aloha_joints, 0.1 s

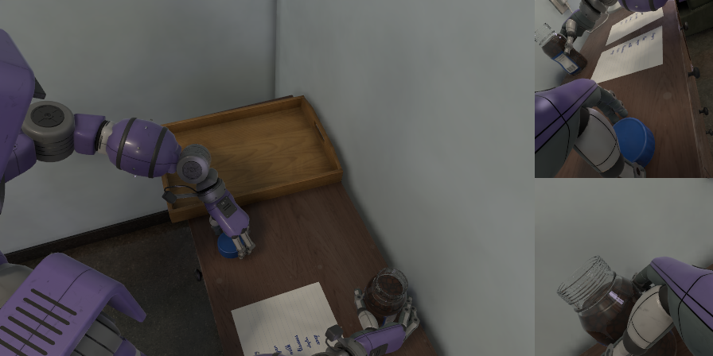R joints 31 7 60 103 50 -50 30, 446 -550 81, 91 24 -34, 26 -96 1, 86, tips 15 -4 125, 21 97 127, 4 98 125, -12 98 122. L joints 109 -1 -106 69 -65 44 131, 449 -186 27, 0 1 -100, 26 97 1, 69, tips 15 -5 125, 24 -90 126, 6 -89 125, -10 -40 67. Torso joints 407. Camera 36 -485 933, 55 27 -79, 44 -90 0
[1.902, -0.012, -1.844, 1.209, -1.136, 0.769, 2.286, 0.72, 0.015, -0.005, 0.125, 0.024, -0.090, 0.126, 0.006, -0.089, 0.125, -0.010, -0.040, 0.067, 0.532, 0.115, 1.055, 1.794, 0.867, -0.878, 0.532, 0.90, 0.015, -0.004, 0.125, 0.021, 0.097, 0.127, 0.004, 0.098, 0.125, -0.012, 0.098, 0.122, 0.407]

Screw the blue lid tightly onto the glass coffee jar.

[1.892, -0.014, -1.846, 1.199, -1.139, 0.764, 2.277, 0.53, 0.015, -0.016, 0.125, 0.024, -0.079, 0.126, 0.006, -0.078, 0.125, -0.010, -0.040, 0.066, 0.541, 0.111, 1.045, 1.787, 0.856, -0.869, 0.531, 0.81, 0.015, 0.005, 0.125, 0.021, 0.104, 0.125, 0.004, 0.087, 0.125, -0.012, 0.087, 0.122, 0.407]
